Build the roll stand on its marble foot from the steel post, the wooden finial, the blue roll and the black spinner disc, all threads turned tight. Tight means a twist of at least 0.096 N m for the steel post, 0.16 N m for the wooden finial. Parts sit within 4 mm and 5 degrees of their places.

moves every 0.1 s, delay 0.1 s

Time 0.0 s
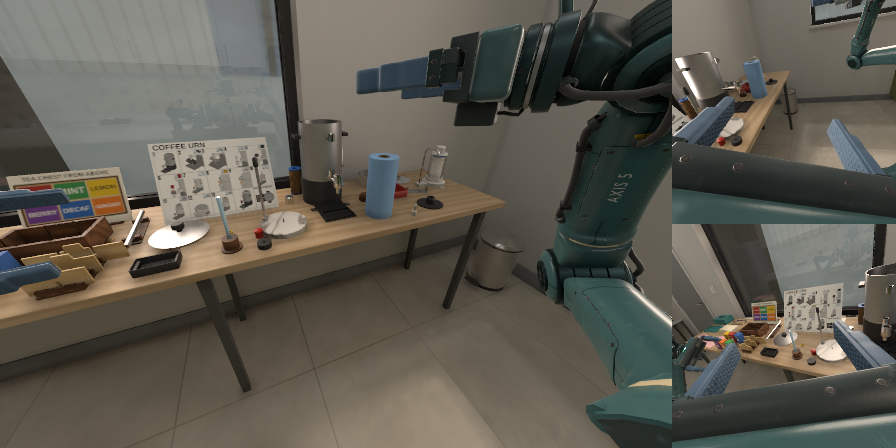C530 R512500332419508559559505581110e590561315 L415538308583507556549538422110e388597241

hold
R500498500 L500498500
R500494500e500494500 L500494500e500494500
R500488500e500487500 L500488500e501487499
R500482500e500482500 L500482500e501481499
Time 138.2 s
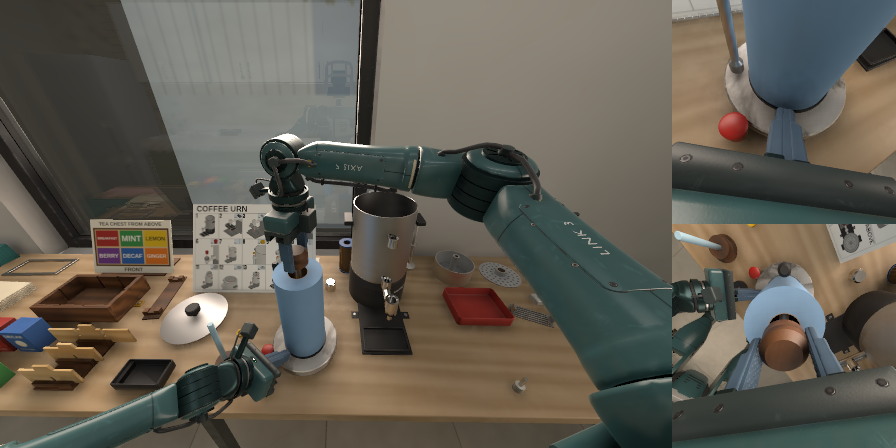C530 R477579343500600500541500591049e549528324 L468643330548563561579500438000e385587252

R500501500500554500500
R500501501500554500500
R499501501500554500500
R499501501500554499500
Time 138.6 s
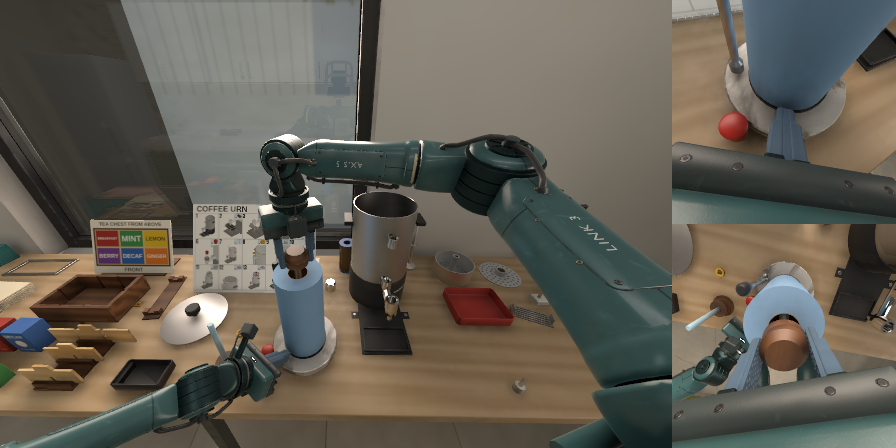C530 R477579343500600500597501522049e549525323 L468643330548563561579500438000e385587252

R500501501500554500500
R500501500500553500500
R499501500500553499500e497489496
R499501501500553500500
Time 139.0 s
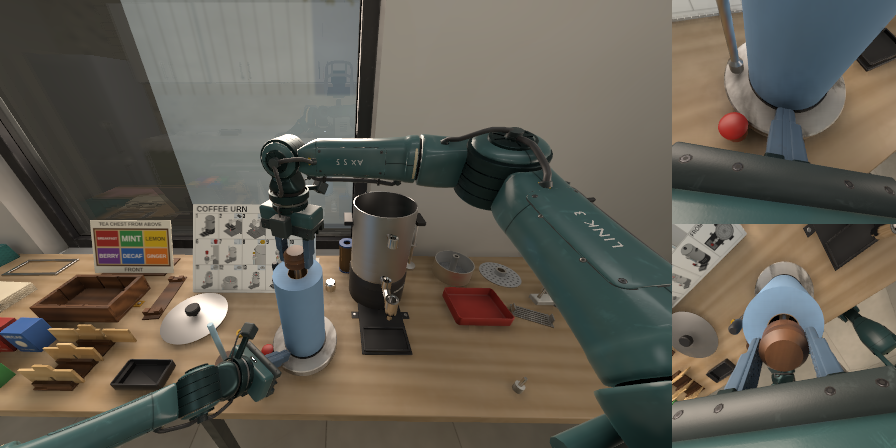C530 R477579343499600500588500452049e549523323 L468643330548563561579500438000e385587252

R499501501500550500500
R499500501500531500500
R499500500500511500510
R499500500500502500509
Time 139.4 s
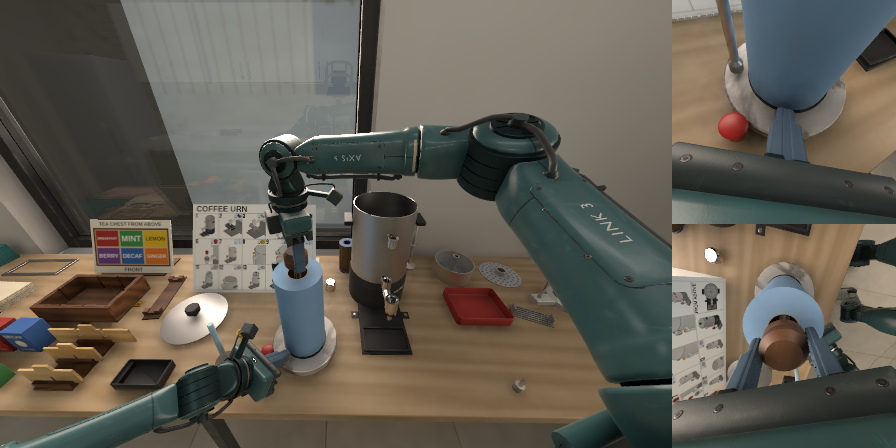C530 R477579343500600500540500408049e549519321 L468643330548563561579500438000e385587252

R500501501
hold
hold
hold
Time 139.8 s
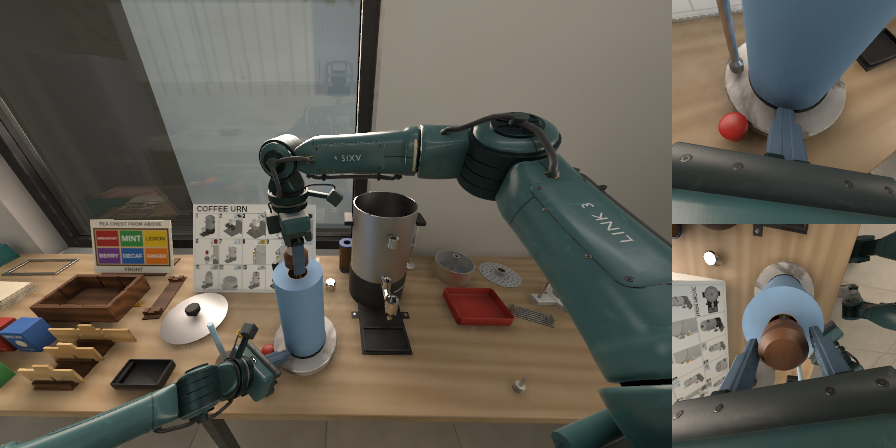C530 R476579343500600500538500407058e549519321 L468643330548563561579500438000e385587252

R500500501500477500500
R500500501500454500500
R500501501499447500500
R500501501500446500500
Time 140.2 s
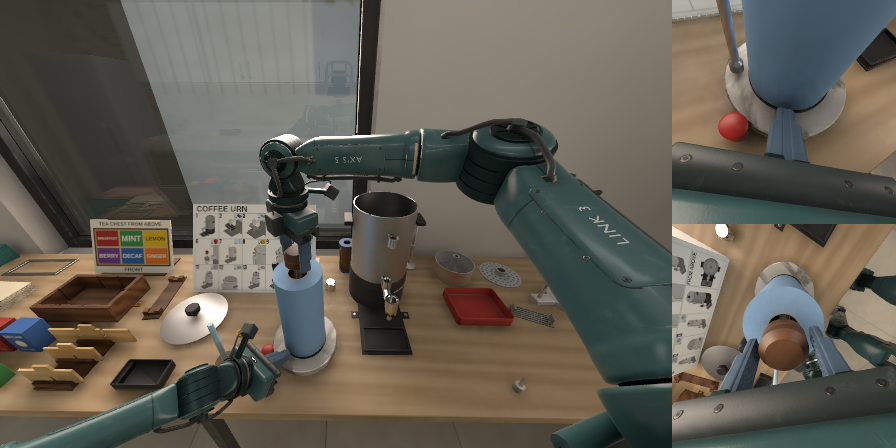C530 R476579343500600500581500441058e549522322 L468643330548563561579500438000e385587252

R500501501500446500500
R500500501500447499500
R500500500500447499500
R499501500500447500500
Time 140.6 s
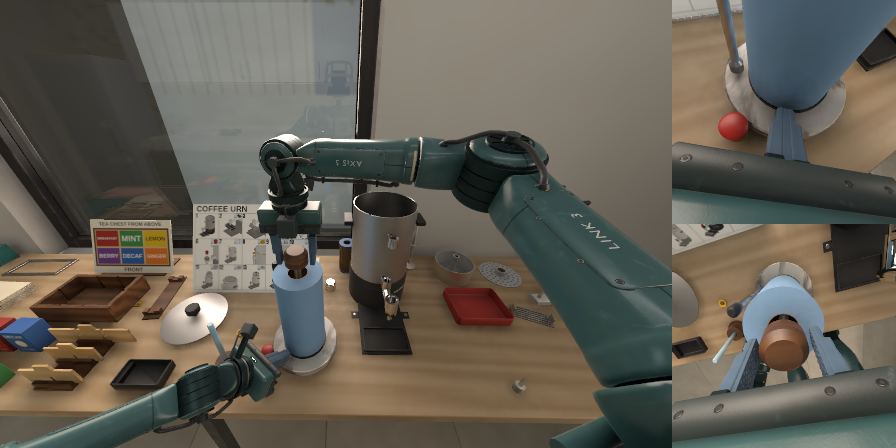C530 R477579343500600500598500518058e549525323 L468643330548563561579500438000e385587252

R500501501500446500500
R500501501500447500500
R500500501499446500500
R500501501499446500500
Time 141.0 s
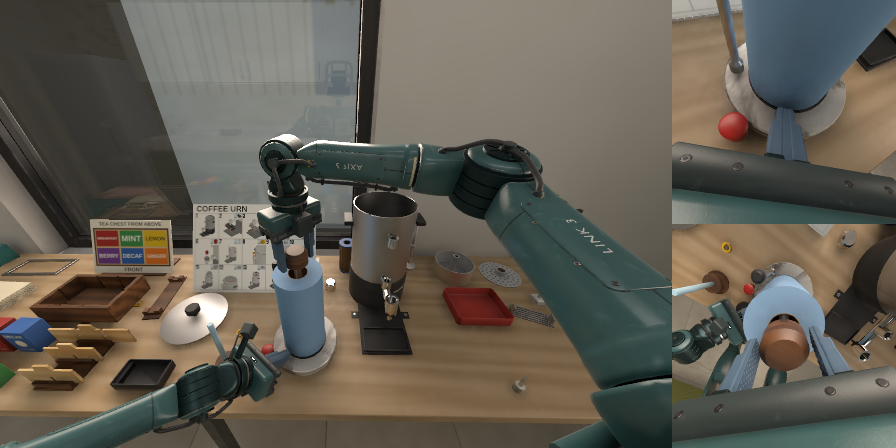C530 R477579343500600500562500579058e549527324 L468643330548563561579500438000e385587252

R499501501500447500500e500502500
R499501500500447500500
R499500500500447500500
R500500501500447500500
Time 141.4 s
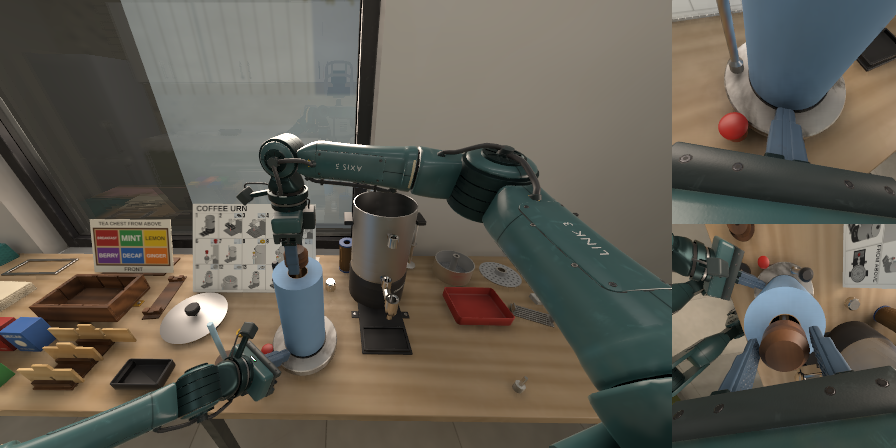C530 R476579343500600500485500599058e549529324 L468643330548563561579500438000e385587252

R500501501500447500500
R500501501500446500500
R500501501500446500500
R500501501500446500500
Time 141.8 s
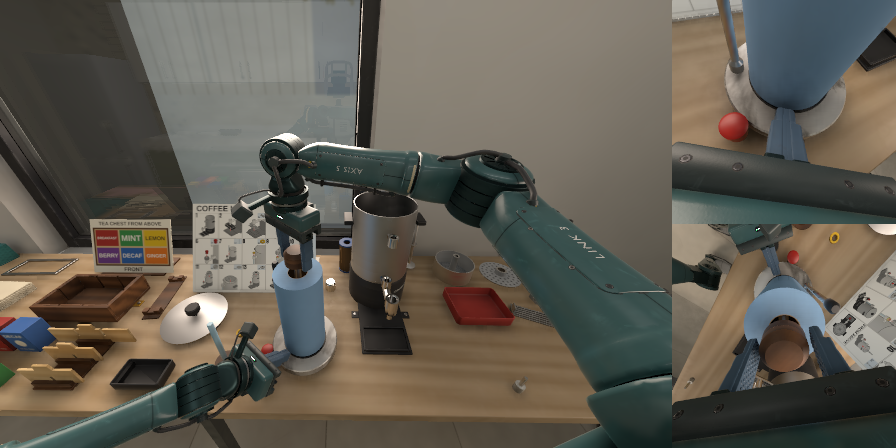C530 R477579343499600501418499557058e550531325 L468643330548563561579500438000e385587252

R500501501499446499500
R500500501500446499500
R499500501500446500500
R500501500500446500500
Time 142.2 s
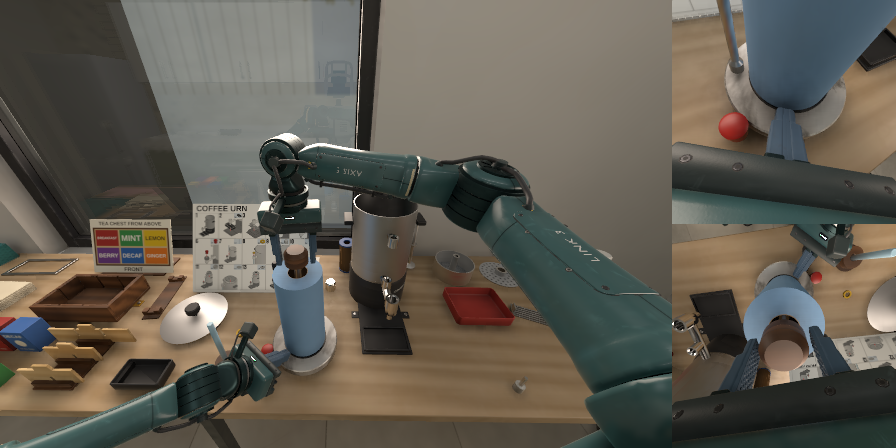C530 R477579343500600500402500478058e549533325 L468643330548563561579500438000e385587252

R500501500499447500500e500500500
R500501501499450500500
R499500501500469500500
R499501501500489500500
